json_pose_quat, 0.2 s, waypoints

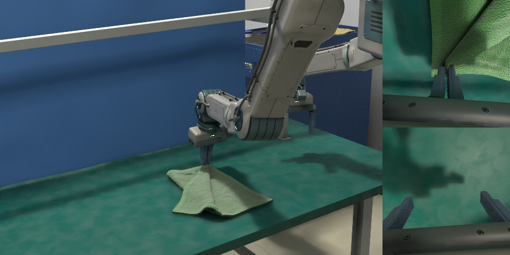R 691 64 90, 0 0 -100, 0 100 0, 110. L 684 351 29, 23 8 -97, -31 95 0, 4. Camera -845 648 671, 93 -16 -32, -18 -98 -4
{"right": {"position": [0.691, 0.064, 0.090], "rotation": [0.001, 0.000, -1.000, 0.001], "gripper": 0.110}, "left": {"position": [0.684, 0.351, 0.029], "rotation": [0.121, -0.154, 0.980, 0.021], "gripper": 0.004}}

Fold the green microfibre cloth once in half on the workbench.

{"left": {"position": [0.684, 0.350, 0.026], "gripper": 0.026}}
